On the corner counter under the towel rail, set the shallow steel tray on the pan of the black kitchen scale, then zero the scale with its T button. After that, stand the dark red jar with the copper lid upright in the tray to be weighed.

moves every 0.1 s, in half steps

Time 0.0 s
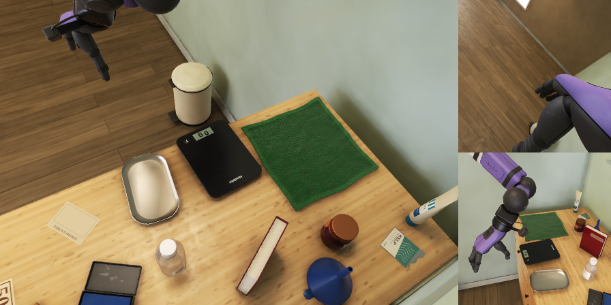C558 R436617377499600498431500572093t515490622i521603619m504605623r487605619l472601598e487528410

hold
B505500500
B518500500
B532500500
B539500501
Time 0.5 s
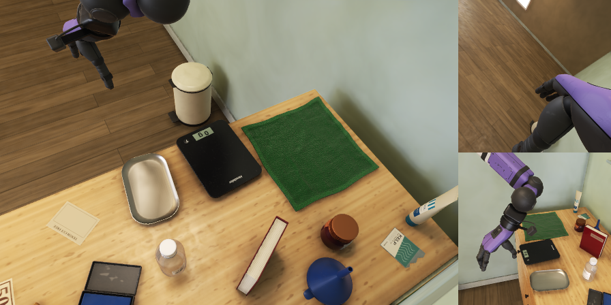C558 R440617370499600498431501572093t515490622i521603619m504605623r487605619l472602598e490528404

B532500501
B517500500
hold
hold
hold
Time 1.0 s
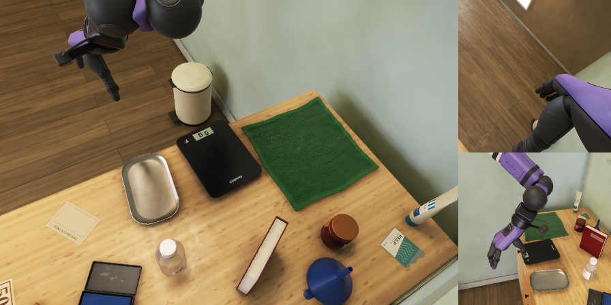C558 R443617364499600498431500572093t515490622i521603619m504605623r487605619l472602598e494528397

hold
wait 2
Rm500499500
Ri498500500m500488501r500493502l500499501
Ri496500500m500458493r500469502l501484506
Ri495500500m501445481r502439484l505455503
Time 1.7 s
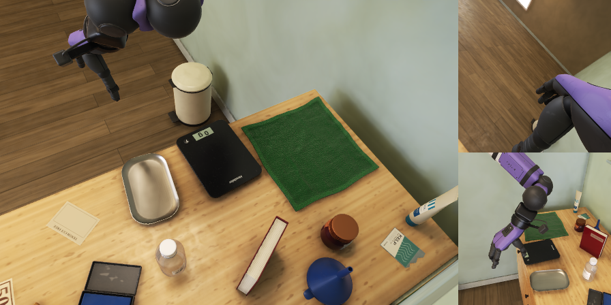C558 R443617364499600498431500572085t515490622i518603619m504577621r488585623l472592603e494528397

Rm502450469r503437461l508440484
Rr501460460l508452470
Rr501488476l505475473
Rm501495492r501498491l503492483
Rm500497493r501499495l502497493
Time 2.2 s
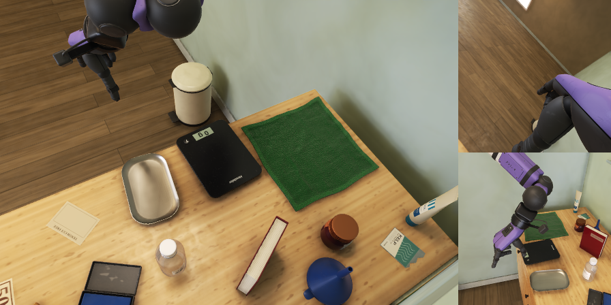C558 R443617364499600498431500572066t515490622i516603619m506538591r491533582l481533574e494528397

R497504495501496498500t500509500i499493502m500498495l502499495
R491510487499490496500t500512500i499489503
R483514479497480495500t500511500i500490503
R479518471495470495500t500509497i500491499
R480518467495462496500t500511489i500489489
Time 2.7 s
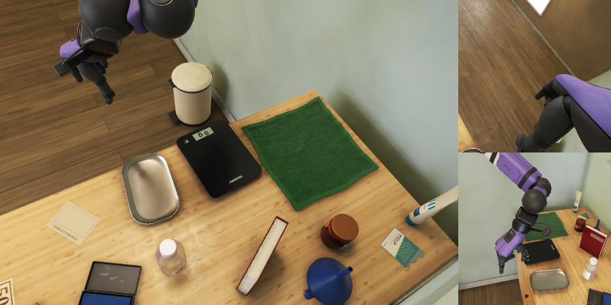C558 R440620359503600497420505560043t515505621i515590621m506536587r491532578l482532571e493531399

R484512469494460500500t500510487i501487484
R491506473493462504500t501510488i501490486
R498500477494462507500t502512491i502490492
R503494480495462509500t501510495i500495498
R510492488495462509500t500508497i501493497m500499498r500499498l501500499
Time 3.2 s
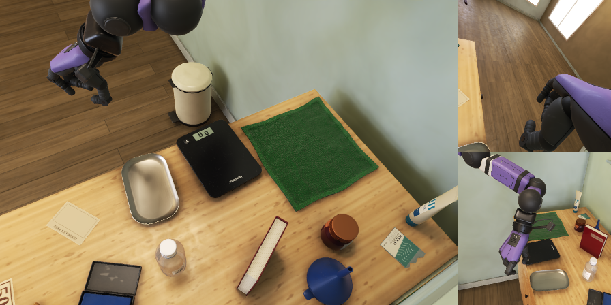C558 R439620353501600493404503529018t517522605i517574605m506536587r491532578l482532570e496546410

R514490494495462509500t500502499i500497500m501500500r500499500l501500500
R521490500497462510500t500506498i501493498m500500499r500499499l501500500
R524490503497462510500t502514495i503485494m500499497r500499496l501499497
R527490508497462510500t500502499i500497499m500501500r500500499l500500501
R526490511495462509500t500496501i499505502m500501502r500500501
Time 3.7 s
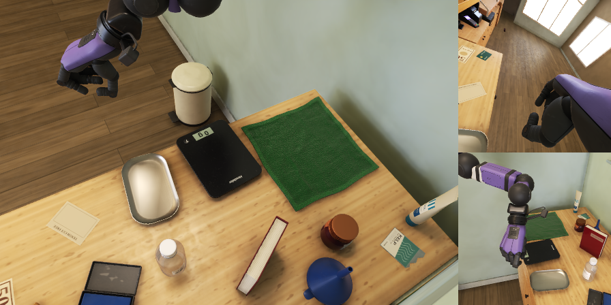C558 R444618354496599490400495495004t517531602i518564602m506536585r492531577l482532569e501560427

R526490511496460507500
R523492513498460508500
R522492510498462508500
R521492508496462505500
R517494507496462505500
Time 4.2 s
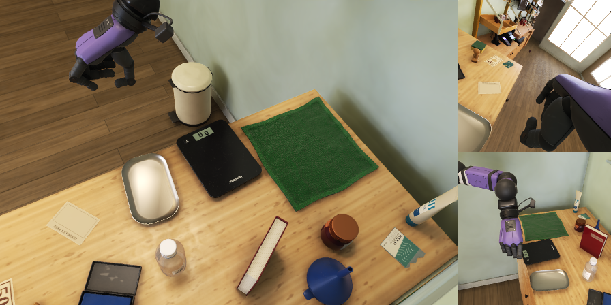C558 R450615356494599486408489462013t517526604i517570605m506537587r492531578l482532571e503569445

R513494504496460505500
R511496499496460505500
R507496496496462505500
R508498492497462503500
R508498492497460503500
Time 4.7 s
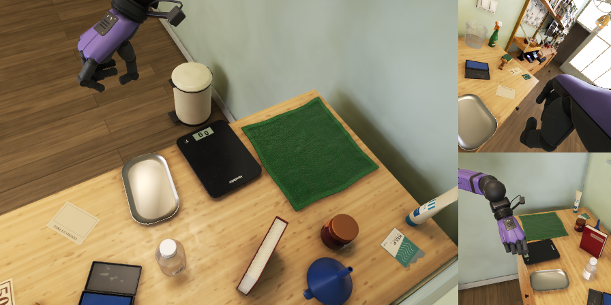C558 R453614355495598482427484433013t517526604i517570605m506537587r492531578l482532571e503573459

R507498491496460505500
R508498494496462505500
R507498491497462503500
R507498491497460503500
R507498491497460503500
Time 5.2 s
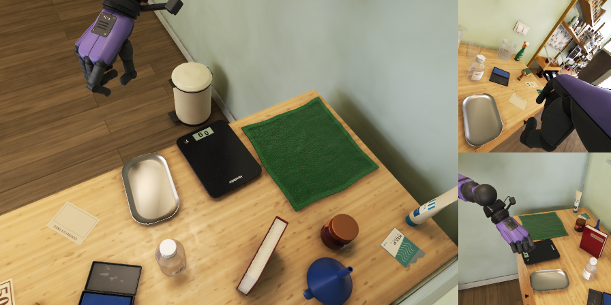C558 R455614353498598479456480413013t517526604i517570605m506537587r492531578l482532571e501574465

R508500492497460503500
R507498491497460503500
R507498491499460504500
R507498491499460504500
R507498491497460503500
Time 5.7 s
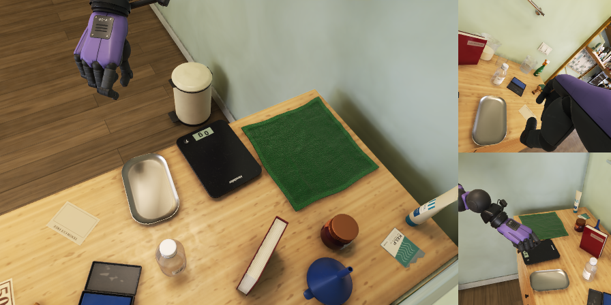C558 R457613351501597477489478403013t517526604i517570605m506537587r492531578l482532571e495573461

R507498491497460503500
R507498491499462504500
R507498491499464504500
R506500493499470502500
R504498495499478502500
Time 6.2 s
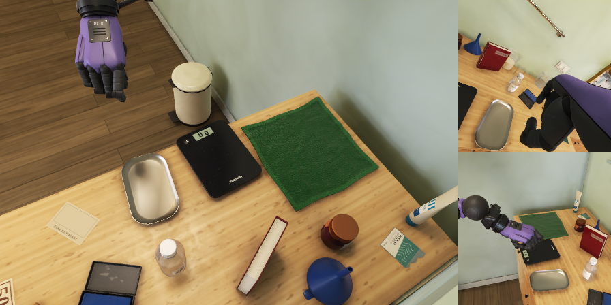C558 R459613349505597477519476405013t517526604i517570605m506537587r492531578l482532571e485569453

R503498497499486502500
hold
hold
hold
R500502500
R500510500e498510499
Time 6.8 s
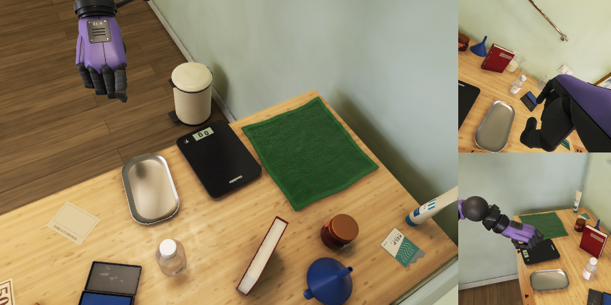C558 R459613349506597477523476406013t517526604i517570605m506537587r492531578l482532571e483568451

R500524500e498524499
R500536500e498538499
R500546500e498544499
R500554500e500546500
R500554500e500544500
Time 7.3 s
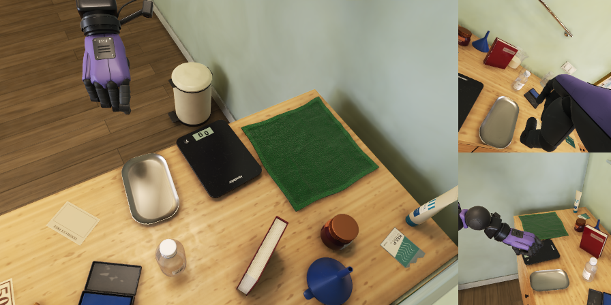C558 R459623349506597477523476406013t517526604i517570605m506537587r492531578l482532571e483577451

R500548500e500542500
R500544500e498542499
R500542500e498542499
R500542500e498542499
R500540500e498542499
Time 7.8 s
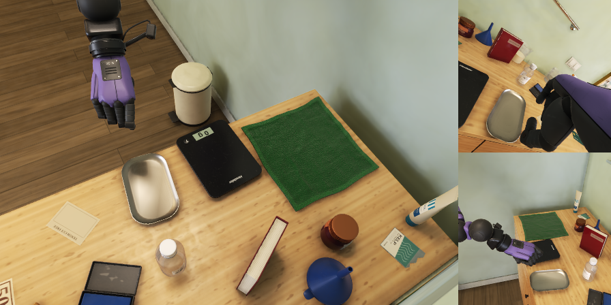C558 R459635349506597477523476406013t517526604i517570605m506537587r492531578l482532571e483588451

R500542500e498542499
R500540500e498542499
R500540500e498542499
R500540500e498542499
R502544501e500542500
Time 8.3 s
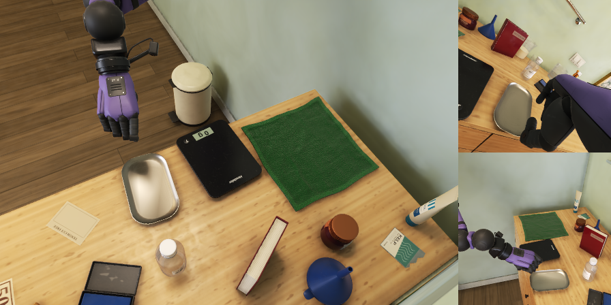C558 R459645349506597477523476406013t517526604i517570605m506537587r492531578l482532571e483599451

R502542501e498542499
R500544500e498542499
R498542499e498542499
R500538500e498542499
R502528501e498542499
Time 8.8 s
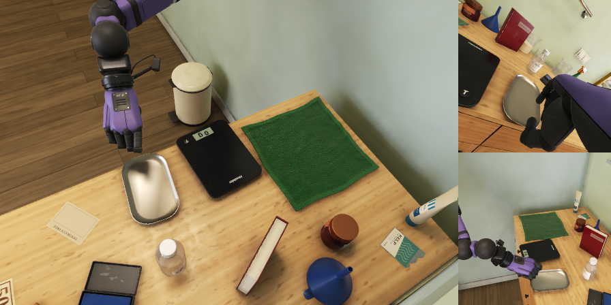C558 R459656349506597477523476406013t517526604i517570605m506537587r492531578l482532571e483609451

R500516500e496528499
hold
R498500499
hold
hold
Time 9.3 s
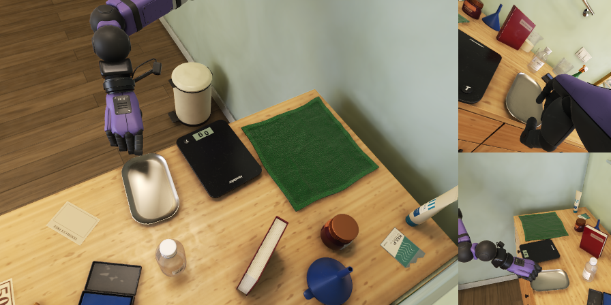C558 R459658349506597477523476406013t517526604i517570605m506537587r492531578l482532571e483613451

hold
R500504500502498501500
R501512498506494502500
R501520496510490503500
R501530496515486504500
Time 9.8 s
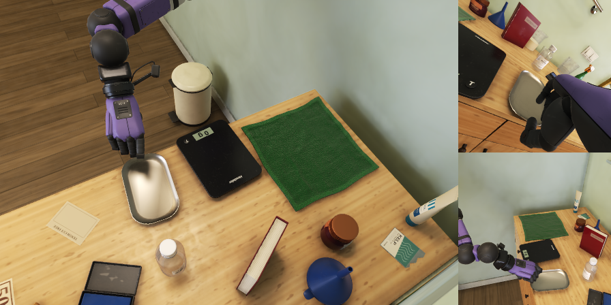C558 R459661349505598482528481406013t517526604i517570605m506537587r492531578l482532571e481612449

R503536497517484505500
R503540497515486504500
R502540499510492503500
R500536500
R500528500
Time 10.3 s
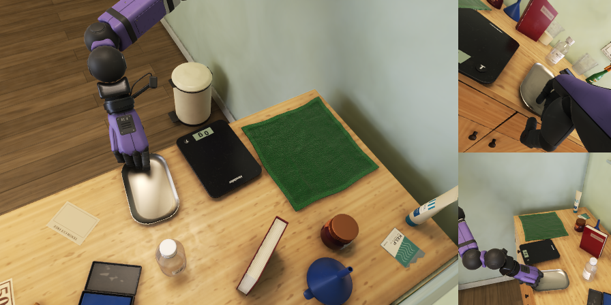C558 R459669348504599490536490407012t517526604i518569602m506537587r492531578l482532571e478609443

Ri499501502
R500512508502500501500i499503504
R500508508i498504506
R500508508
R500508506i498504505
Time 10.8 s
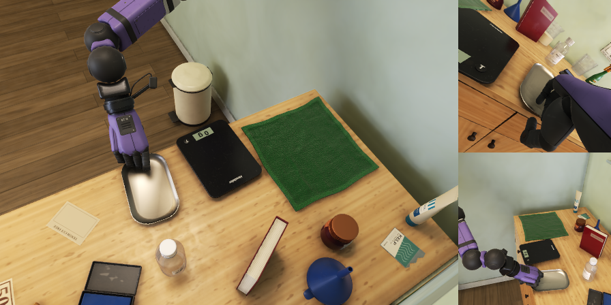C558 R459669348504599490537489408012t517526604i518569604m506537587r492531578l482532571e478609443

Rt501505501i500498503
R498508506t500505500i500497501
R498508506t500504500i500497501
Rt500503500i500496501
R500506506
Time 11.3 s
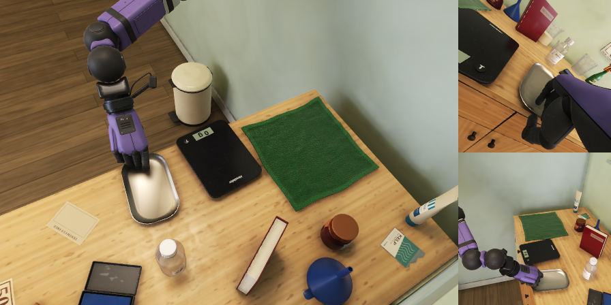C558 R459669348504599490536489408006t517531604i518566604m506537587r492531578l482532571e478609443

Rt500502500i500496501
Rt500502500i501496500
Rt500502500i501496500
Rt500502500i501496500
Rt500503500i500496500
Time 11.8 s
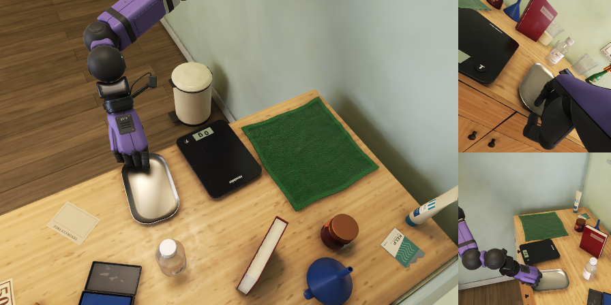C558 R459669348504599490536490407000t517534604i519561604m506537587r492531578l482532571e478609443

Ri500496500
Rt500503500i500496500
Rt500498500i500496500
R501508504i500496500
Ri500496500
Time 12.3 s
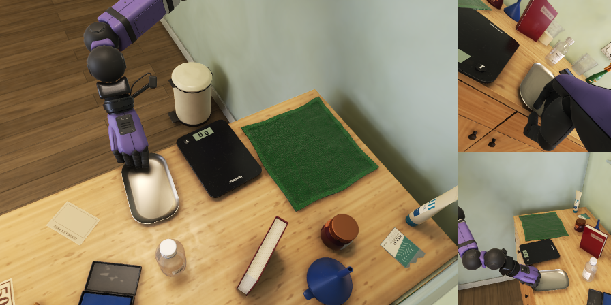C558 R459669348504599490536490407000t517534604i519556602m506537587r492531578l482532571e478609443

hold
R501506504t500503498i500499500m500499499r500500499l501500500
Rt501507497i501498499m500498496r500499497l501500497
R501506504t501508496i501496498m500498496r500499496l502499496
R501506502t501506498m500498496r500499496
